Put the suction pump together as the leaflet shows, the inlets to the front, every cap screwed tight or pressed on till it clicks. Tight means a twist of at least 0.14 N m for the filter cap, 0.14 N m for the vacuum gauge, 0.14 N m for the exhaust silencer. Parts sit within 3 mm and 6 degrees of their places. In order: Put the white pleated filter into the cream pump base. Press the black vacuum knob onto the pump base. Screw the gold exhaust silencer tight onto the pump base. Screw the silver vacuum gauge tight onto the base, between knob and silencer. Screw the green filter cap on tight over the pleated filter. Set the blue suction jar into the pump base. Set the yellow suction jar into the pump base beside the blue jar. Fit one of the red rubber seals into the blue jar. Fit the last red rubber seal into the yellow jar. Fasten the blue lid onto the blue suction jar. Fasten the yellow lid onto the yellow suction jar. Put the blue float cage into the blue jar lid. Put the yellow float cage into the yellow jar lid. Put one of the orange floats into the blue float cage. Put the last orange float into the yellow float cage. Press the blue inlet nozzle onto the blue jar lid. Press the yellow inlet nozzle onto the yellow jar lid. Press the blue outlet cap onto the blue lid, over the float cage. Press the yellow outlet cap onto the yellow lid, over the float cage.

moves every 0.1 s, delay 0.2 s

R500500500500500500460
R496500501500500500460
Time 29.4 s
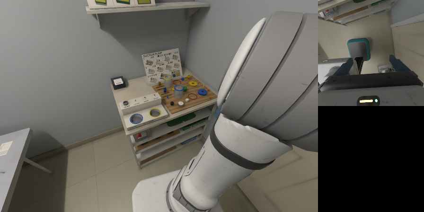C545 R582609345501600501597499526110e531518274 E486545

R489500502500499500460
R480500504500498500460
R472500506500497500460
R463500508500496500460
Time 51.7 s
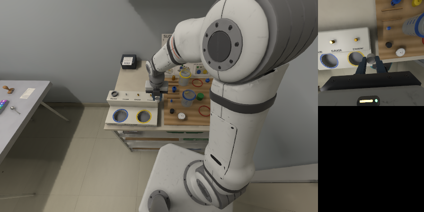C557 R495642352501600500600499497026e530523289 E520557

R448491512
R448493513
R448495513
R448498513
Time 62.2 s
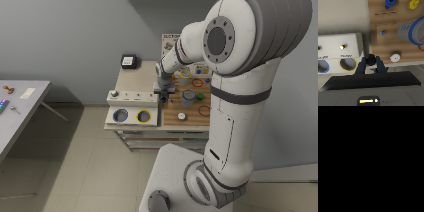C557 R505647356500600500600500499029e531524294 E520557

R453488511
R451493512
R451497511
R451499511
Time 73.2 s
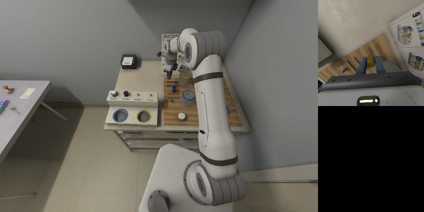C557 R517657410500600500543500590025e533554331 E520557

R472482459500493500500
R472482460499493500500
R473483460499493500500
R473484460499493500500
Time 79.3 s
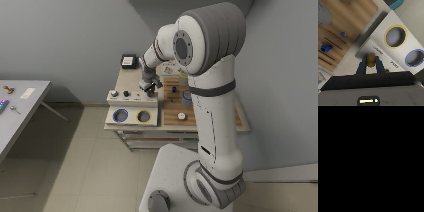C557 R487650366500600500428500430029e521532303 E520557

R500500500500499500500
R500501500500482500500
R500502500500461500500
R500502500500450500500
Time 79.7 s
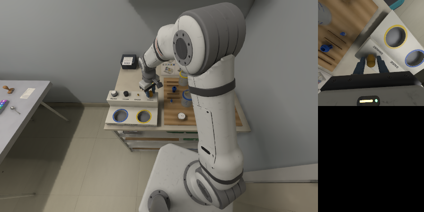C557 R487650366500600500437500423035e521532303 E520557

R500502500500447500500
R500501499500446500500
R500501499499447500500
R500501500499447501500
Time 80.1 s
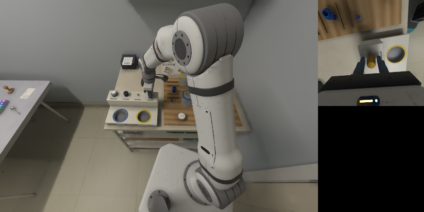C557 R488651366500600500499500400035e521532303 E520557

R500501501500447501500
R500501500500447500500
R500501499500447500500
R500501500499447500500
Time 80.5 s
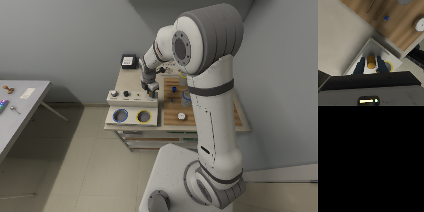C557 R487651366500600500572500430035e521533304 E520557

R500500500499447500500
R500499500500447501500
R500499500500447501500
R500500500500447500500
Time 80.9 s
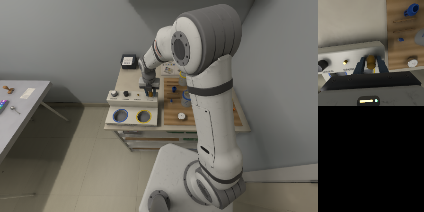C557 R487651366500600500599500513035e521533304 E520557

R500500500500447500500
R500500500500447500500
R500500500499447500500
R500500500499447500500
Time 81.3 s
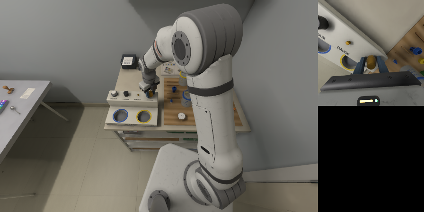C557 R487651366500600500559500581035e521533304 E520557

R500500500500447501500
R500499500500447501500
R500499500500446500500
R500500500500446500500
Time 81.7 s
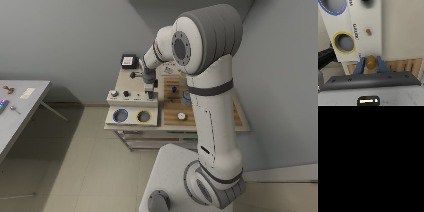C557 R487651366500600500483500599035e521533304 E520557

R500500499500447500500
R500500500500447500500
R500500500500449501500
R500500500500465501500
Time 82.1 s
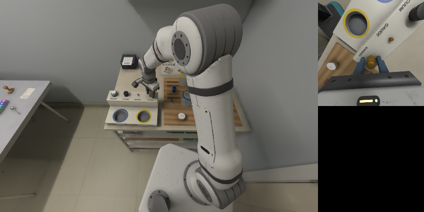C557 R487651366500600500417500555035e521533304 E520557

R500499500500486500500
hold
R500500500500500500464
hold
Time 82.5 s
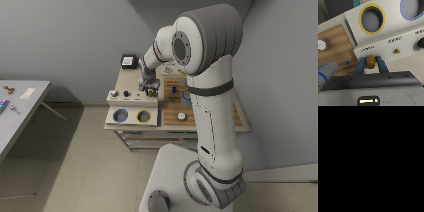C557 R487651366500600500404500527035e521533304 E520557

hold
hold
R500500500500502500500
R500500500500519500500
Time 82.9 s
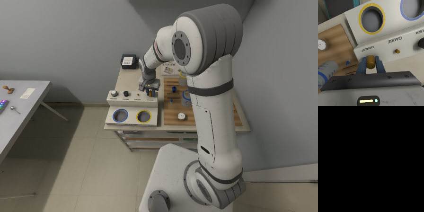C557 R487651366500600500404500527025e521533304 E520557

R500500500500540500500
R500500500500551500500
R500500500500554499500
R500500500500554499500
